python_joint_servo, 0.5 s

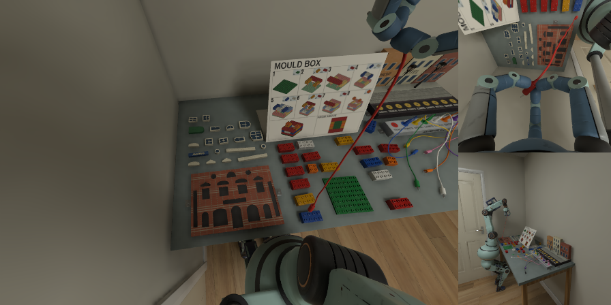R joints 27 -29 84 24 110 -167, 219 9 469, 18 23 -96, -86 52 -3, 8, tips 0 -15 132, 8 7 131, -9 7 131. Torso joints 139. Base. Camera 51 202 552, 49 -6 -87, -12 -99 0
arm.servo_j([0.477, -0.515, 1.471, 0.413, 1.919, -2.911])
arm.gripper.move(0.008)
arm.move_thumb(0.000, -0.015, 0.132)
arm.move_index(0.008, 0.007, 0.131)
arm.move_middle(-0.009, 0.007, 0.131)
torso.move(0.139)
base.move(0.000, 0.000, 0.000)

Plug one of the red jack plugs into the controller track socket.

arm.servo_j([0.474, -0.513, 1.470, 0.408, 1.920, -2.909])
arm.gripper.move(0.000)
arm.move_thumb(0.000, -0.011, 0.130)
arm.move_index(0.007, 0.003, 0.129)
arm.move_middle(-0.009, 0.002, 0.129)
